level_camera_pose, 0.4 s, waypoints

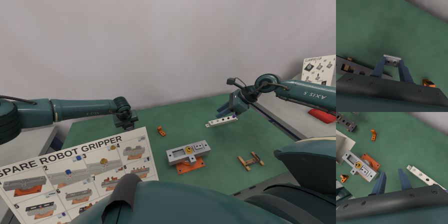R 247 369 391, -45 87 21, 41 -1 91, 34. L -225 496 414, -15 95 27, 89 0 46, 36. Base. Head -17 43. Camera 1425, 0 68 73, 100 0 0
R562592348455587521541499591034 L444624354485595527589500546036 B500500500 E500500

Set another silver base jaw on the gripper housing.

L456616355500595531600500502000
